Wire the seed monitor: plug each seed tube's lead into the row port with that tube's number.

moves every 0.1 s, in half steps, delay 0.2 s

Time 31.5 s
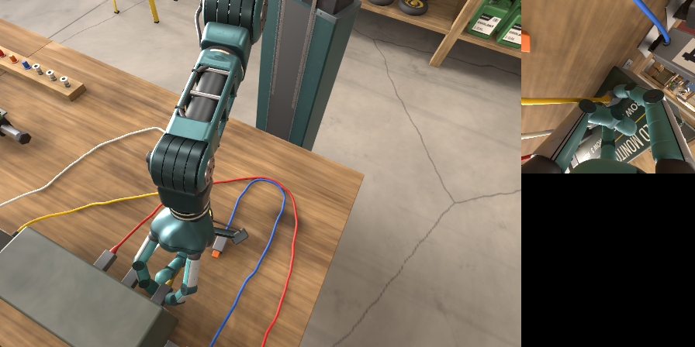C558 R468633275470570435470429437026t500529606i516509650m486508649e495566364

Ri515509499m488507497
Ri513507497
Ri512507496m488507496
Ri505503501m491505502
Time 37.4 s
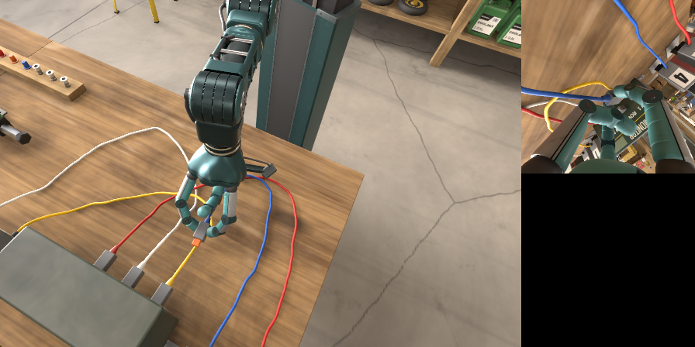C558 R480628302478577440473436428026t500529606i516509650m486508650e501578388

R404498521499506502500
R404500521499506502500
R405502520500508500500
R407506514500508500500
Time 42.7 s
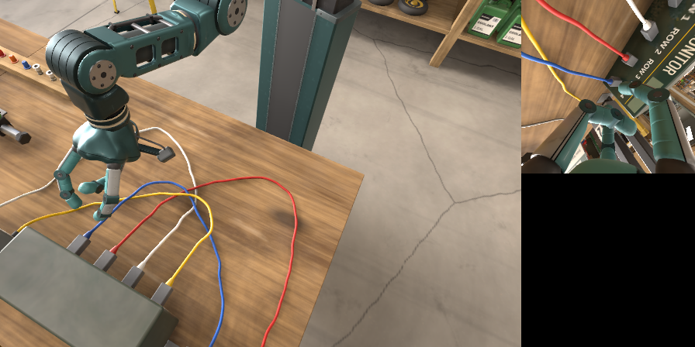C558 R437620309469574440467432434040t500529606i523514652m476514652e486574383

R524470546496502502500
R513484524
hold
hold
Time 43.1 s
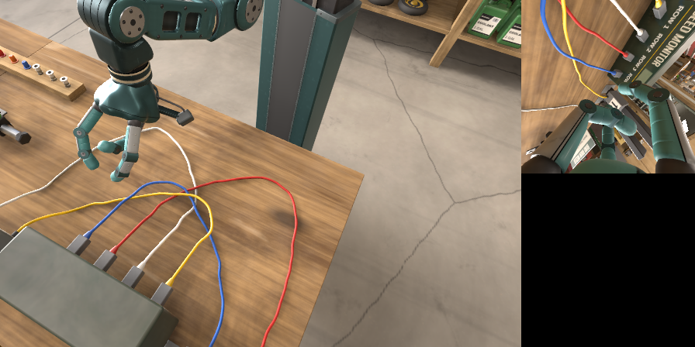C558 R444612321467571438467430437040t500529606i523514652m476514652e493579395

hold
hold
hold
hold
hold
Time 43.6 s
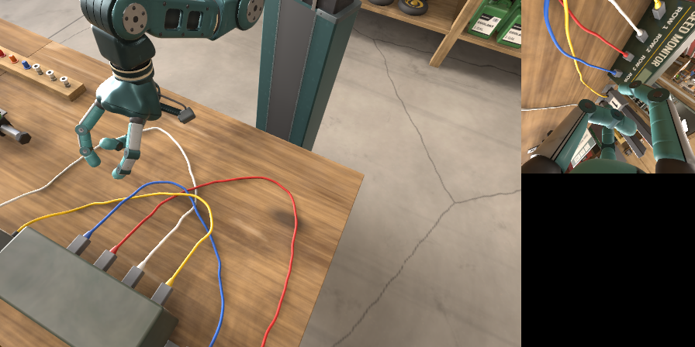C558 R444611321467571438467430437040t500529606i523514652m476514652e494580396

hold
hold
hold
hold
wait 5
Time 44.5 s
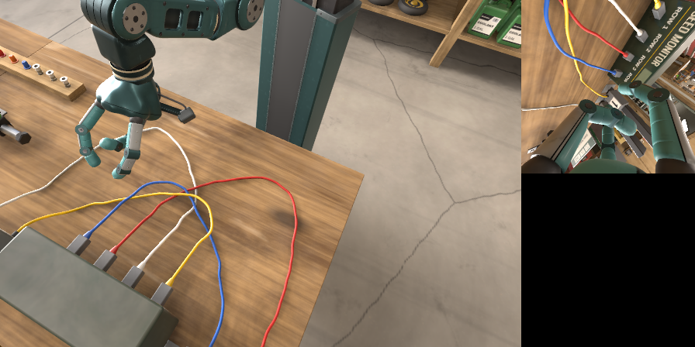C558 R444611321467571438467430437040t500529606i523514652m476514652e494580396

hold
hold
hold
hold
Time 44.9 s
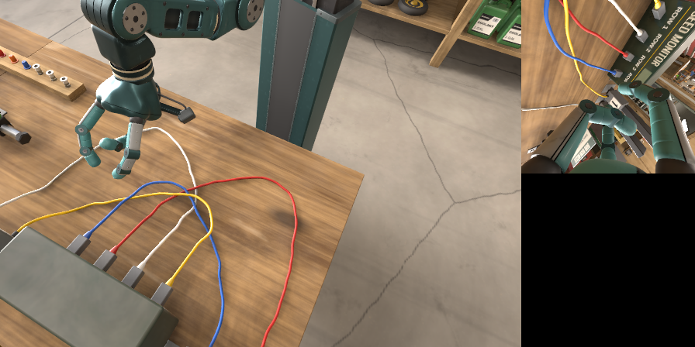C558 R444611321467571438467430437040t500529606i523514652m476514652e494580396

done
